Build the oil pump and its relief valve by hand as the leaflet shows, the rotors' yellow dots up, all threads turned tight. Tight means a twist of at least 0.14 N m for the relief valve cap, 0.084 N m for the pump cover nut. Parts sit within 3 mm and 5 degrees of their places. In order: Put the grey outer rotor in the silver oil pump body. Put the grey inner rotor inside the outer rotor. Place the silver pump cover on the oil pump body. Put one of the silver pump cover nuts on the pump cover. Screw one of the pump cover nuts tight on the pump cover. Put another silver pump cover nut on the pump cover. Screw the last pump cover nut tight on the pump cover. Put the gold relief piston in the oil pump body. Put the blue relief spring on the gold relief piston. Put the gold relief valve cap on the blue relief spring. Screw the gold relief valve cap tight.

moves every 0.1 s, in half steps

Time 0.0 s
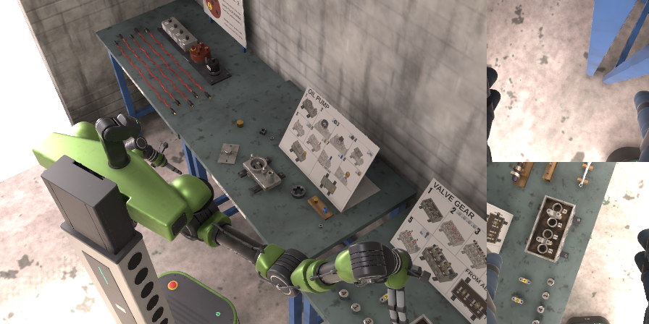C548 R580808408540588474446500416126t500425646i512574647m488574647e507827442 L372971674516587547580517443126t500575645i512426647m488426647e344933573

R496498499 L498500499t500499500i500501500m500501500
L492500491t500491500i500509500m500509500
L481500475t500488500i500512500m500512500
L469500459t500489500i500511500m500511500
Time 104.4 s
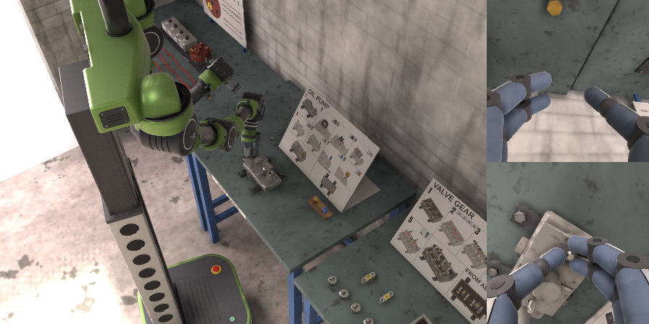C548 R476898618502600504541496591002t500489645i512509647m488508647e455807557 L457859679528588538430492571032t500525645i512476647m488476647e389833592

R496498499496634505500
R497498500495636506500t500508497i500494498
R497498500496638505500
R499498502499638504500
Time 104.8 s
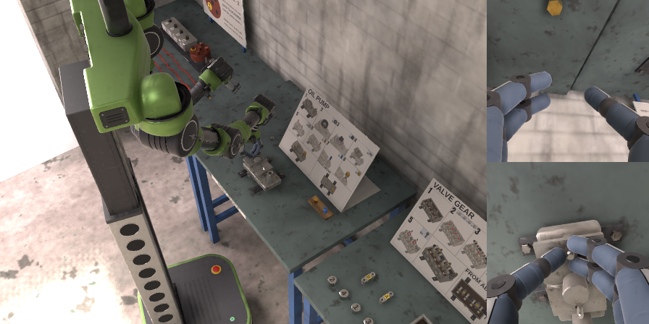C548 R476898618501600500591499541001t500490645i512508646m488508646e458810553 L457859679528588538430492571032t500525645i512476647m488476647e389833592

R497498500500638503500
R500498500500638503500
R500498500502638501500
R500498500502638501500
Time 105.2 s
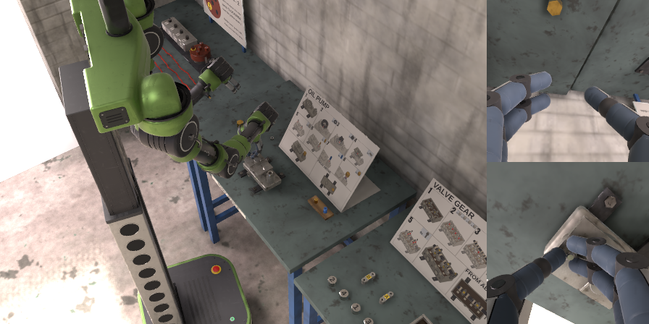C548 R476898619501600499597499478001t500489645i512508646m488507646e456819540 L457859679528588538430492571032t500525645i512476647m488476647e389833592

R500498500502638501500
R501500498503638500500
R501500498503638500500
R502500497504638498500
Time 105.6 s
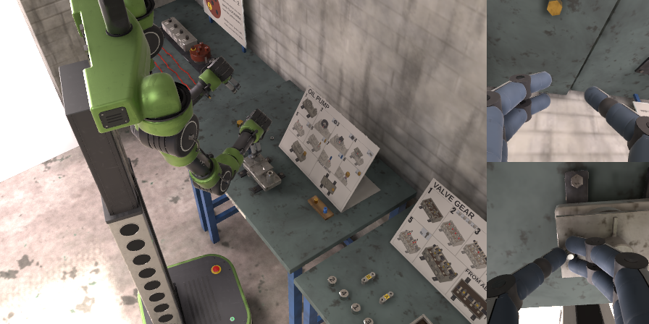C548 R476898619500600498549498413000t500490645i512506646m488507646e449826529 L457859679528588538430492571032t500525645i512476647m488476647e389833592

R502500497504636498500
R502500497504630498500
R501500498504596498500
R501500498504558498500
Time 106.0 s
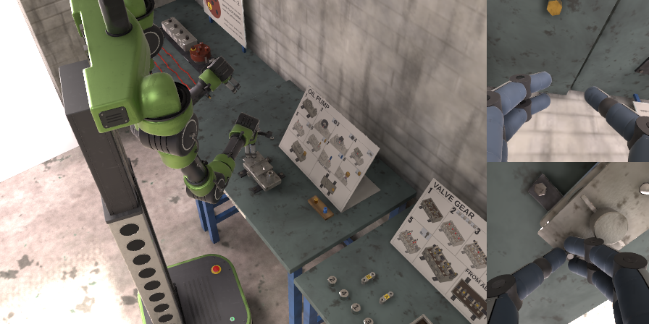C548 R477898619499600499487499401000t500490645i512505646m488507646e444829522 L457859679528588538430492571032t500525645i512476647m488476647e389833592

Rt500505498i500500499m500497499
hold
hold
hold
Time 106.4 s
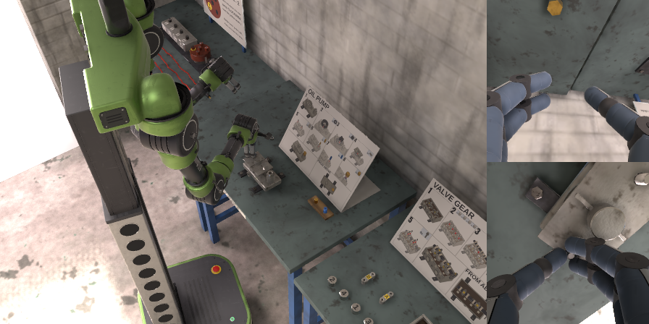C548 R477898619499600500480500402000t500491645i512506645m488507646e443829522 L458859679528588538430492571032t500525645i512476647m488476647e389833592

R498494496500498497500t500503499m500497499
R498486496500488497500t500501500m500499500
R498484496500456497500t500499500i500501500m500501500
R498484496498418499500t500497500i500502500m500503500
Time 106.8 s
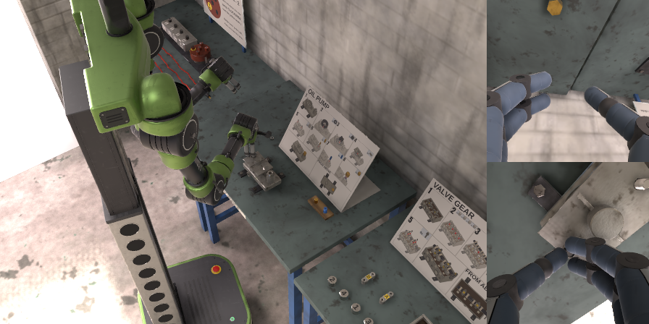C548 R476897619500600500491500400000t500491645i512506645m488507646e443830521 L458859679528588538430492571032t500525645i512476647m488476647e389833592

R498488496500386500500t500495500i500504500m500505500
R498492499502368501500t500495500i500506500m500506500
R497496500502360501500t500496501i500506501m500506501
R496496502503356502500
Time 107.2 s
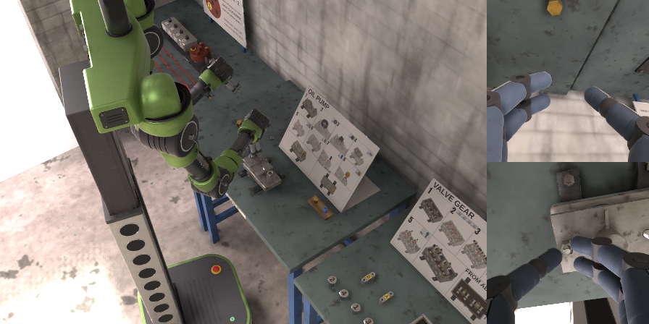C548 R476896618501600498556498417010t500485645i512512645m488513646e448827526 L457859679528588538430492571032t500525645i512476647m488476647e389833592

R496496499503354502500t500498501i500503502
R497496498503354502500i500502501
R498496496502354501500
R498496496500354503500i500501500
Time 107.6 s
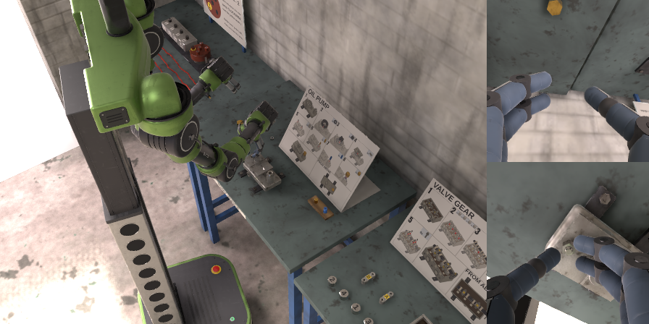C548 R476896618501600500596499472013t500484646i512514647m488514647e455821538 L457859679528588538430492571032t500525645i512476647m488476647e389833592

R496504495499354502500
R496514495499358502500
R496514495499390502500
R495508496498432503500
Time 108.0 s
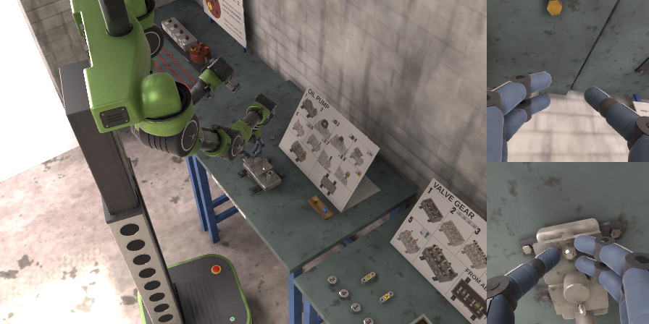C548 R476898618501600501589499545014t500484646i512515647m488514647e458811552 L457859679528588538430492571032t500525645i512476647m488476647e389833592

hold
hold
R498498496
hold
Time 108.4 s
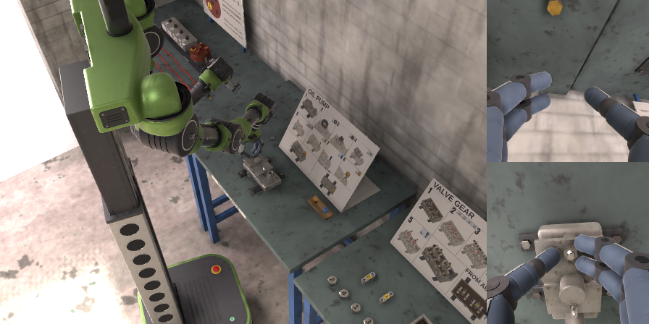C548 R476898618500600500582500557014t500484646i512515647m488514647e459808555 L457859679528588538430492571032t500525645i512476647m488476647e389833592

Rt500503500i500497500m500497500
R498500496t500505500i500495500m500495500
R498502496501502498500t500505500i500495500m500495500
Rt500505500i500495500m500495500
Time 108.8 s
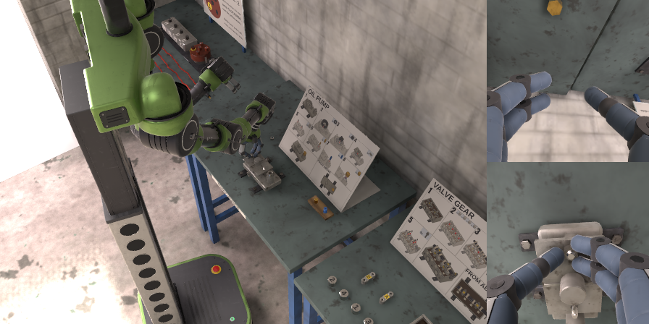C548 R476898618500600500583500556005t500488646i512511647m488510647e459808555 L457859679528588538430492571032t500525645i512476647m488476647e389833592

R498502496501504498500t500505500i500494500m500495500
R500500493t500501500m500499500
R502502491500504500500t500502499i500498499m500498499
R503502490500508500500t500507497i500495497m500494497
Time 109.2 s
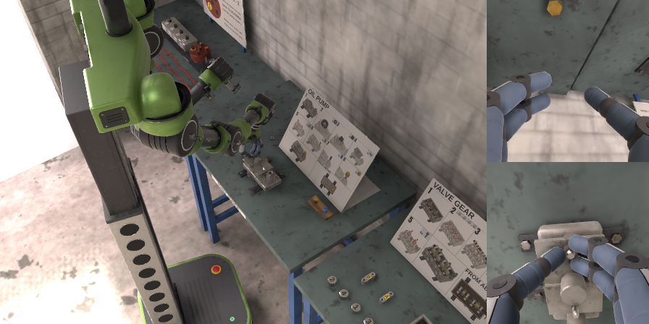C548 R476898618500600500583500555003t500489646i512510648m488509647e459809554 L457859679528588538430492571032t500525645i512476647m488476647e389833592

R502502491500514500500t500512495i500491496m500491496
R500502493500548500500t500514493i500489495m500490496
R498500493500590500500t500513494
R498500493500624500500
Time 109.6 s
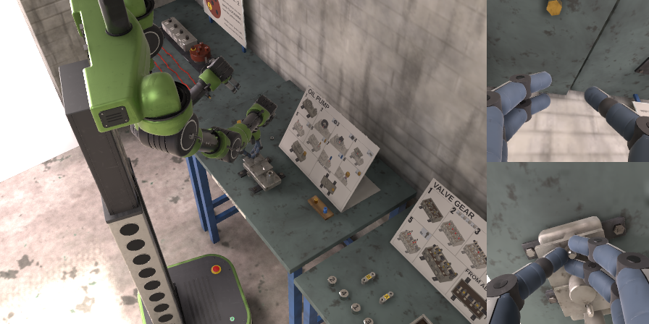C548 R476898618501600500595499530000t500492645i512509647m488501644e458812550 L457859679528588538430492571032t500525645i512476647m488476647e389833592

R498500496500642500500
R499500494502650501500
R499500494500654503500
R498502493500656503500
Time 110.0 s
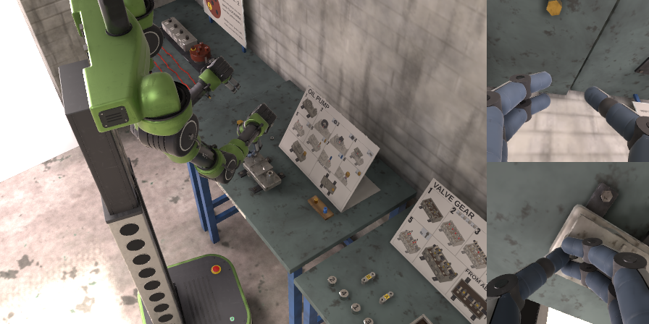C548 R475898619502600500589499454000t500493644i512503644m488499643e454822536 L457859679528588538430492571032t500525645i512476647m488476647e389833592

R498504493500652503500t500506497i500499500m500503501
R496504492503618502500t500503499i500502501m500505502
R494504491503574502500
hold
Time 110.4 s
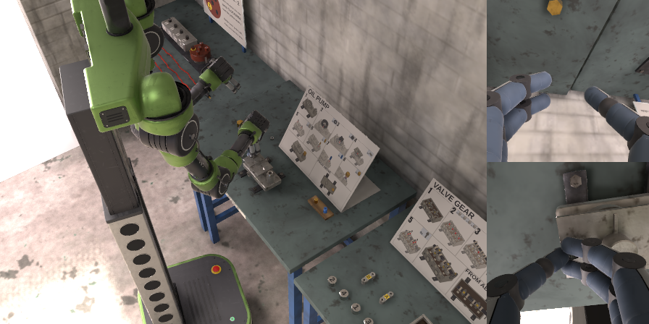C548 R476898619501600500550500414000t500492644i512503644m488500643e448827526 L458859679528588538430492571032t500525645i512476647m488476647e389833592

hold
hold
hold
R497494490499502502500m500504502
R500486490497494500500t500501499i500503501m500506502
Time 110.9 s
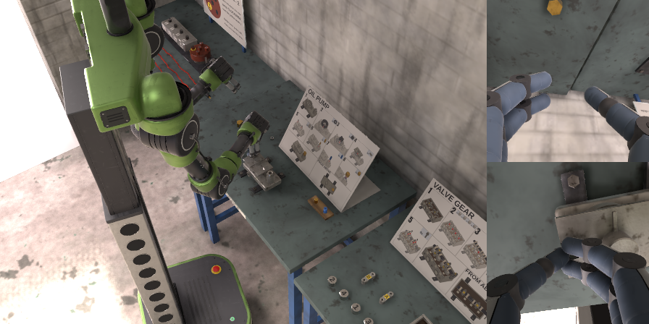C548 R476898620501600501546501411000t500492644i512503644m488500643e447828526 L458859679528588538430492571032t500525645i512476647m488476647e389833592

R500482490497460500500t500496500i500508502m500510503
R500480490497420500500t500492501i500511502m500514503
R498480489500388500500t500492501i500512502m500515503
R496488492500370500500i500511502m500511502
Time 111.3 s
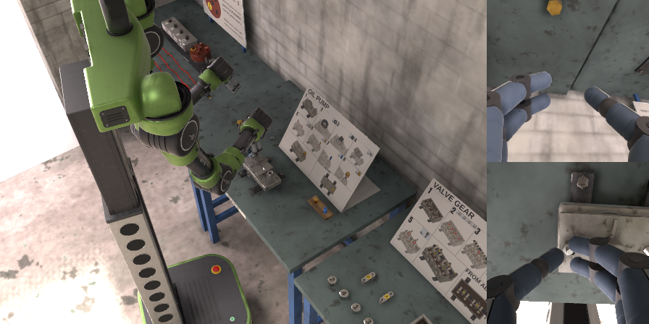C548 R476896618501600500572499431008t500486645i512511646m488511646e450826530 L457859679528588538430492571032t500525645i512476647m488476647e389833592

R498494499502364501500i500504501m500504501
R499498502499362502500i500501500
R498508499499362502500
R498516496499362502500
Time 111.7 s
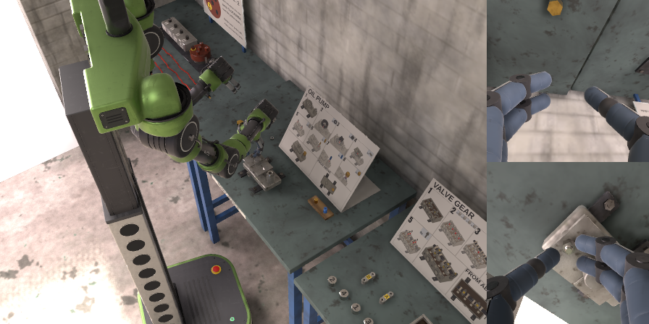C548 R476896618502600500600498497015t500484645i512516647m488515647e456818542 L458859679528588538430492571032t500525645i512476647m488476647e389833592

R496514495499362502500
R495506494499368502500
R495500494498402503500
hold
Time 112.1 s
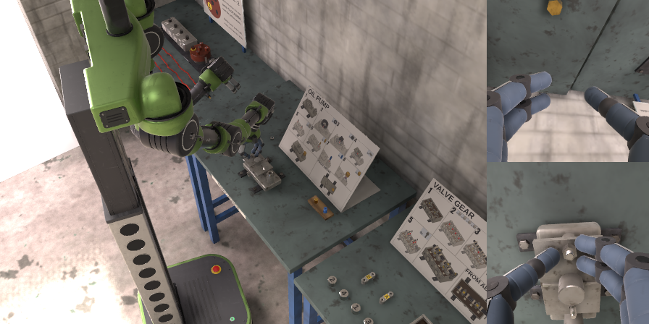C548 R476898618501600501578499562015t500484645i512515647m488515647e458808555 L457859679528588538430492571032t500525645i512476647m488476647e389833592

R498496496499476502500
hold
hold
hold
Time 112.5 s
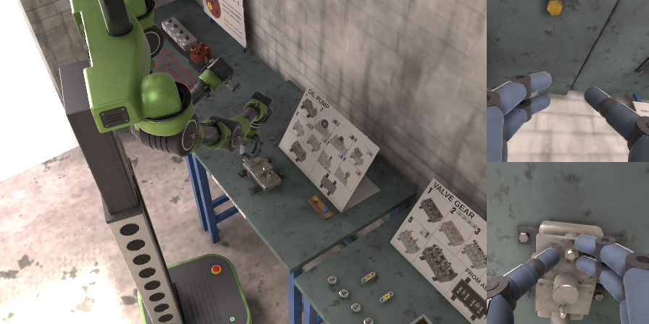C548 R476898618500600500571500570015t500484645i512515647m488515647e459806557 L458859679528588538430492571032t500525645i512476647m488476647e389833592

R500500497t500504500i500496500m500495500
R500502497i500495500m500494500
R500502497501502498500t500505500i500495500
R500500497501504498500t500505500i500495500m500494500
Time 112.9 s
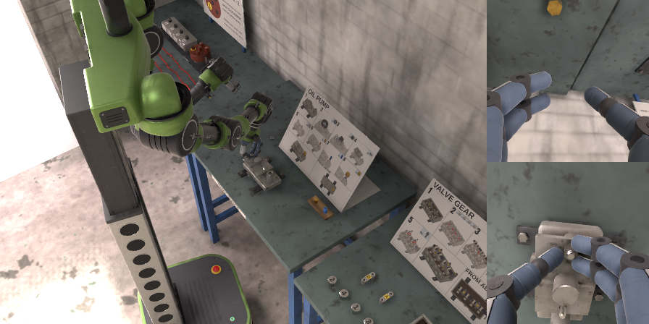C548 R476898618500600500571500570007t500487645i512512647m488511647e459806557 L457859679528588538430492571032t500525645i512476647m488476647e389833592

R502500494t500505500i500499500m500494500
R503500492500504500500t500501500i500499500m500499500
R503500492500508500500t500505498i500495498m500497498
R502500491500518500500t500509495i500491496m500494496
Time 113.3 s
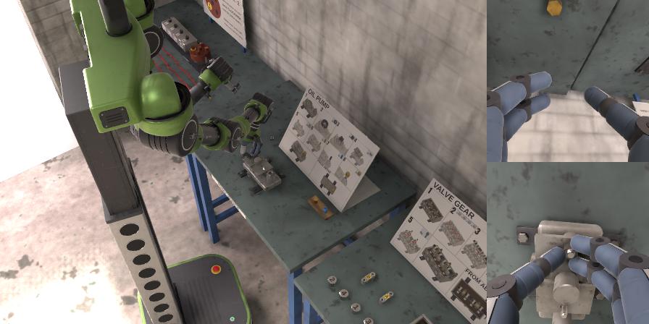C548 R476898618500600500574500568002t500489646i512511647m488507646e459807556 L457859679528588538430492571032t500525645i512476647m488476647e389833592

R500500493500550500500t500512494i500488495m500492496
R499500494500582500500i500489495m500492496
R499500494500608500500t500511495
R498500493500620500500
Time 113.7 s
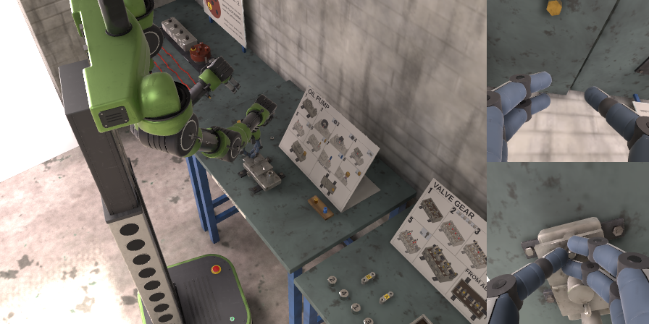C548 R476898618501600501594499533000t500492644i512507645m488500643e458812550 L457859679528588538430492571032t500525645i512476647m488476647e389833592

R498502493499626502500t500507497i500493498m500500501
R498506493499628502500t500503499i500498500m500502501
R496506492500630503500
R496506492500630503500
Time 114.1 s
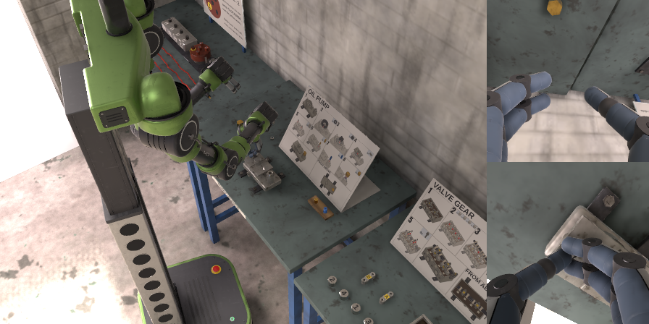C548 R476898619501600500594499467000t500495642i512503644m488502644e455820539 L458859679528588538430492571032t500525645i512476647m488476647e389833592

R495506494502630501500t500503499i500499499m500499500
R495506494502626501500
R495506494502594501500t500505499i500498499m500497500
R493506492502560501500
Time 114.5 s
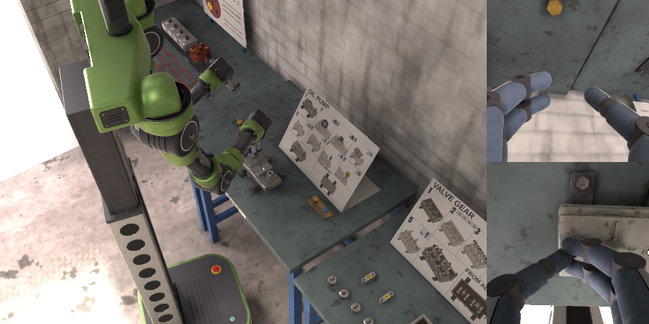C548 R476898619501600500562500421000t500495643i512503644m488503644e450826529 L458859679528588538430492571032t500525645i512476647m488476647e389833592

R493506492502530501500t500506497i500497498m500496498
hold
hold
hold
R496496492500508500500t500506498m500496499
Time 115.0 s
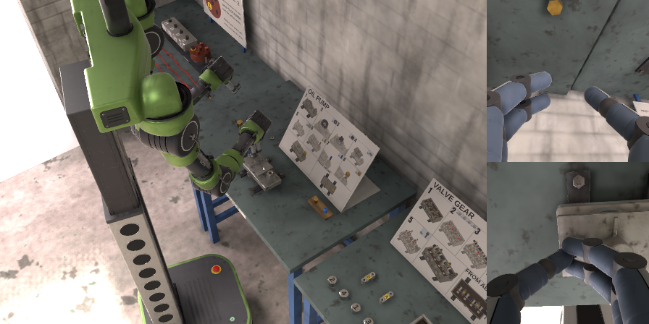C548 R476898619500600500557500418000t500496642i512503644m488503644e449827528 L458859679528588538430492571032t500525645i512476647m488476647e389833592

R499486494500500500500t500502499i500500499m500499500
R499484494500468500500t500494502i500507502m500507502
R498482493500432497500t500489503i500511502m500512503
R498480493500402497500t500489503i500512502m500513503
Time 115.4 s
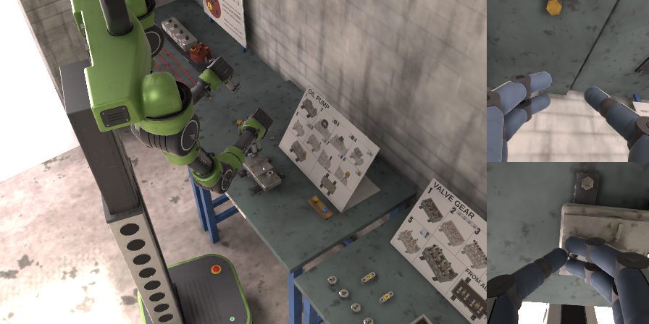C548 R476897619500600500573500432002t500489644i512509645m488508645e450826529 L457859679528588538430492571032t500525645i512476647m488476647e389833592

R499482492501392498500i500512502m500514503
R498494493500416503500i500505501m500506501
R498498499500450503500i500501500m500501500
hold
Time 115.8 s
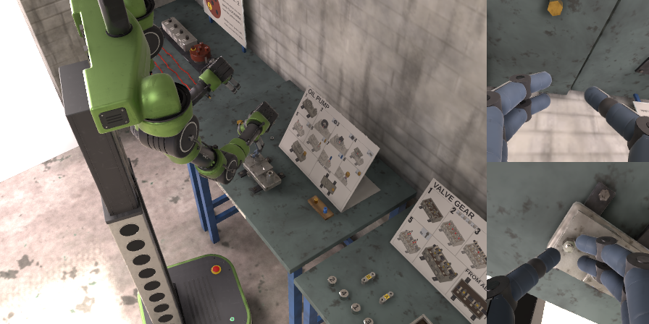C548 R476895618500600501595500469015t500484646i512516647m488516647e454822537 L458859679528588538430492571032t500525645i512476647m488476647e389833592

hold
Ri500499500
hold
R498494496 L499496494500502500500t500496500i500505500m500505500
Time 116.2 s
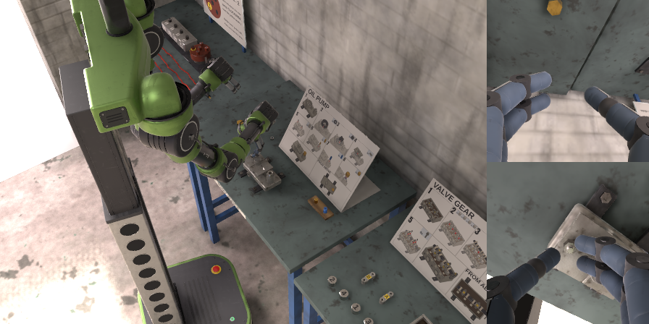C548 R476895618500600500595500470014t500484646i512515647m488515647e454821537 L457859679528588538430492571032t500525645i512476647m488476647e389833592

R500480493 L507494490504514505500t500495500i500506500
R504464488501504498500 L519492482506528509500t500495500m500505500
R514446471502510494500 L531492468509546514500t500499500i500502500m500501500
R524436448504516491500 L543494457512558517500t500495499i500504499m500504499
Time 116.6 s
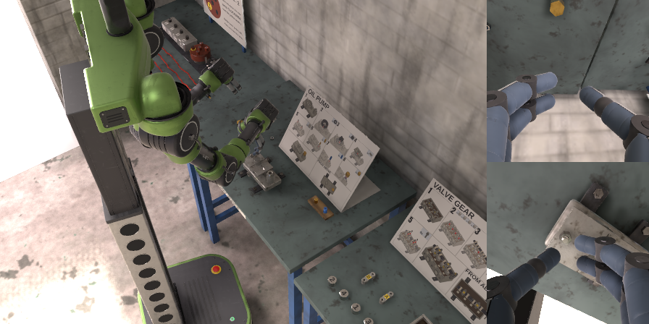C548 R477891617501600501595499469014t500484646i512515647m488515647e454823535 L460859677529589536440488579022t500520645i512481647m488481647e388832592

R541436419507524488500 L551500449516566519500t500498500i500502500m500502500
R556444392511530486500 L559506442517570518500t500496499i500504499m500504499
R565458374513536482500 L563516440517572518500t500501500i500501500m500499500
R571470366516540482500 L566526439517574518500t500500501i500499500m500501500
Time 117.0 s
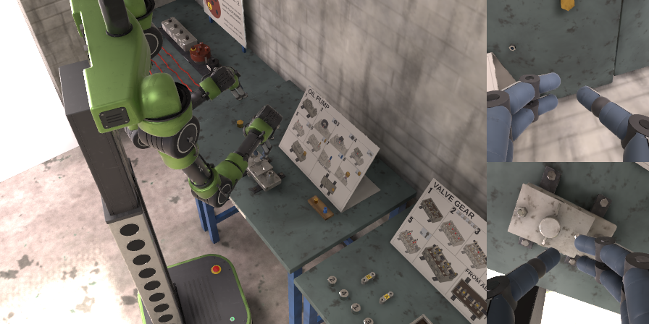C548 R486881601510599506588494453014t500484646i512515647m488515647e449829520 L470860668533589532478474594017t500518645i512484646m488483646e383832591

R572478361517544480500 L567538438518574516500i500499500
R573484360519546482500 L564550438518574513500
R573490360519548482500 L563566440518572513500
R573494360520548483500 L561584443519572512500
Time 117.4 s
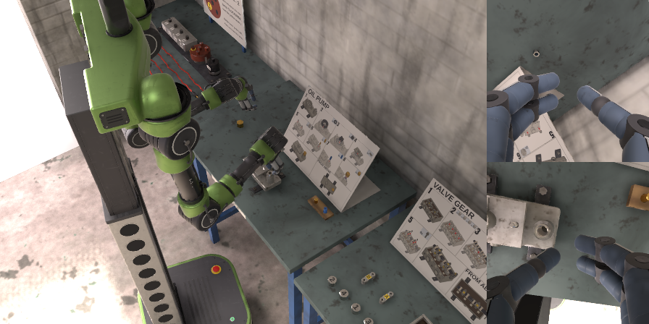C548 R498879579521597513573493432014t500484646i512515647m488515647e439833502 L481868658536589526519465592017t500518646i512483646m488484646e379831591

R573498360523548482500 L554608448519566512500m500499500
R575502361525550484500 L547624455517560508500
R574508363526550485500 L534624465512548507500
R571514366528550486500 L521612476509536504500
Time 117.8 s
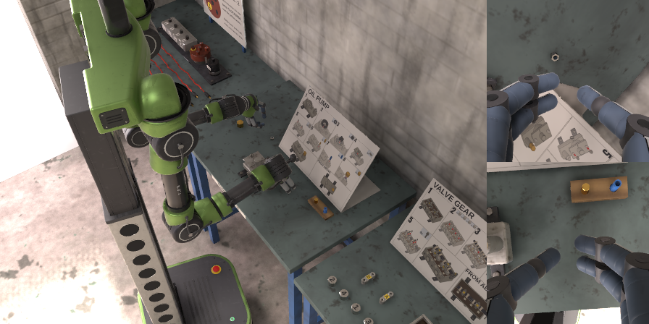C548 R510880558533593519552499415014t500484646i512515647m488515647e427833492 L488886652539589523548459578017t500518646i512483646m488483646e379831592

R563520380527546488500 L510578487
R552522401523538490500 L503544492
R534518435515526494500
R518510463
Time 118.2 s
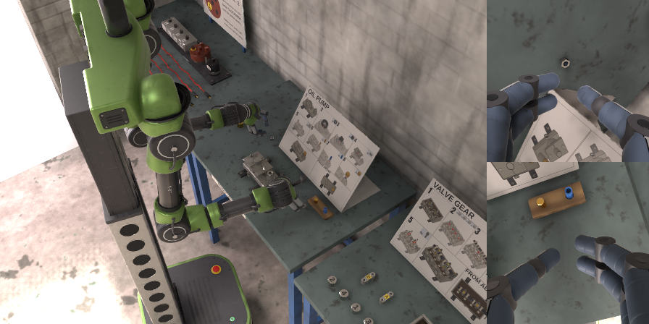C548 R519883543541589523535508407014t500484646i512515647m488515647e419832492 L489894650540589521553459574017t500518646i512483646m488483646e380831593

R506504485
hold
hold
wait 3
R498498503 L498498503
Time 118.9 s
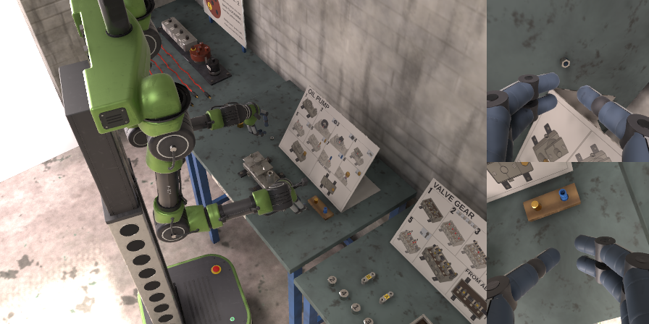C548 R519883542541588522533508406014t500484646i512515647m488515647e418832492 L489894650540589521553459574017t500518646i512483646m488483646e380831593

hold
hold
hold
hold
L508510506496500512500
